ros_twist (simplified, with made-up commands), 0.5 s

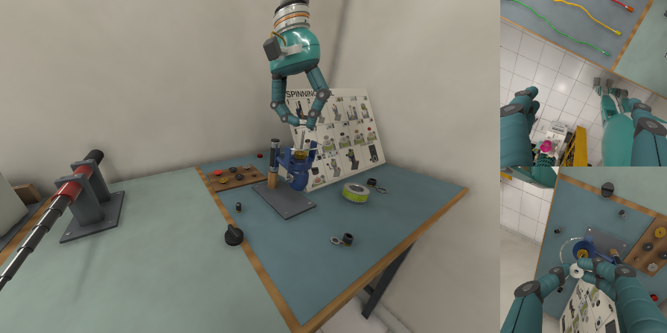R 342 -377 209, -19 -2 -98, 97 15 -19, 10, tips 0 -26 147, 12 -1 139, -12 4 142. L 290 342 337, 1 0 -100, 10 -100 0, 126, tips 0 75 145, 12 -74 147, -12 -74 147. Base. Head -46 26. Camera 172 -66 272, 63 -65 -43, -72 -70 0

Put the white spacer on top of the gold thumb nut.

right_twist: {linear: {x: -0.009, y: -0.001, z: -0.027}, angular: {x: -0.02, y: 0.02, z: 0.00}}
right_gripper: {position: 0.000}
right_thumb: {thumb_x: 0.000, thumb_y: 0.000, thumb_z: 0.000}
right_index: {index_x: 0.000, index_y: 0.000, index_z: 0.000}
right_middle: {middle_x: 0.000, middle_y: 0.000, middle_z: 0.000}
left_twist: {linear: {x: 0.000, y: 0.000, z: 0.000}, angular: {x: 0.00, y: 0.00, z: 0.00}}
left_gripper: {position: 0.126}
left_thumb: {thumb_x: 0.000, thumb_y: 0.000, thumb_z: 0.000}
left_index: {index_x: 0.000, index_y: 0.000, index_z: 0.000}
left_middle: {middle_x: 0.000, middle_y: 0.000, middle_z: 0.000}
cmd_vel: {linear: {x: 0.000, y: 0.000}, angular: {z: 0.000}}
head: {pan: 0.00, tilt: 0.00}
